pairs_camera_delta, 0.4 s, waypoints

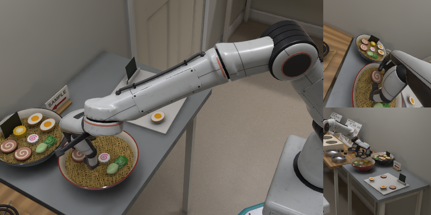R -226 136 1098, -1 71 71, -62 -56 55, 29, tips 23 32 156, 23 101 157, 9 63 94, -15 59 84, -31 58 76. Camera 955, -1 -72 -70

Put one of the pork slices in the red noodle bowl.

position x=-11 y=+11 z=-10 rotation rx=-0.3 ry=+1.2 rz=+1.4 grip=-4 thumb thumb_x=+0 thumb_y=+2 thumb_z=+0 index index_x=+0 index_y=-2 index_z=+0 middle middle_x=+0 middle_y=+0 middle_z=+0 ring ring_x=+0 ring_y=+0 ring_z=+0 little little_x=+1 little_y=+0 little_z=+1
